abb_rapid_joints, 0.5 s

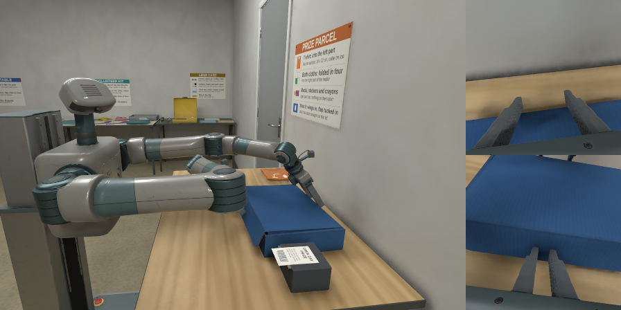R joints 95 13 -96 122 -128 95 106, 594 31 818, 66 3 -75, 5 -100 0, 21. L joints 94 6 -92 50 -113 68 53, 916 47 841, 58 3 -81, 5 -100 0, 79. Torso joints 499. Base. Camera 437 -907 1302, 12 96 -26, 99 -12 1
T_ROB_R: MoveAbsJ [95.4,13.2,-95.7,121.9,-128.0,95.2,105.8], vmax, fine, tool0;
T_ROB_R: g_MoveTo 20.7;
T_ROB_L: MoveAbsJ [94.2,5.9,-92.2,50.4,-113.4,67.8,52.6], vmax, fine, tool0;
T_ROB_L: g_MoveTo 79.4;
Set_torso [498.8];
Set_base [0.0,0.0,0.0];

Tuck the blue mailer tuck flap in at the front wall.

T_ROB_R: MoveAbsJ [96.9,13.6,-94.2,120.4,-126.5,94.9,103.8], vmax, fine, tool0;
T_ROB_L: MoveAbsJ [94.2,5.9,-92.2,50.5,-113.0,68.1,52.5], vmax, fine, tool0;
T_ROB_L: g_MoveTo 79.5;
